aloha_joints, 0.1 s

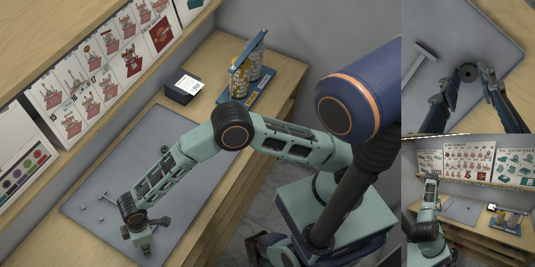R joints -65 60 20 78 -25 46 3, 160 575 31, 0 0 -100, -100 0 0, 31. Torso joints 386. Base. Camera -323 571 1252, 55 -22 -81, -37 -93 0
[-1.130, 1.051, 0.356, 1.364, -0.437, 0.807, 0.051, 0.22, 0.386, 0.000, 0.000, 0.000]

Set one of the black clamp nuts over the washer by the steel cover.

[-1.120, 1.025, 0.361, 1.384, -0.433, 0.813, 0.047, 0.18, 0.386, 0.000, 0.000, 0.000]
